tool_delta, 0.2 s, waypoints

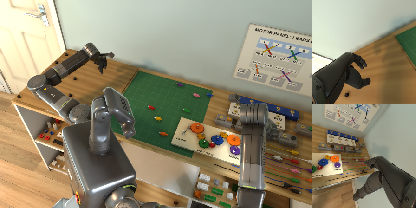R 390 734 551, 0 100 0, 87 0 49, 96, tips 15 -12 123, 21 106 124, 4 106 125, -13 107 122, -28 104 102. L -281 960 1204, 1 100 0, -7 0 -100, 36, tips 15 -21 125, 24 -72 125, 6 -73 126, -10 -40 66, -22 -39 60. Base. Camera 1058, 3 72 69, 100 -4 0

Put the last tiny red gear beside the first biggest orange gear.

R500500500 L439486500500500484499t500500500i500500500m500500500r500501499l500500499 B500499500
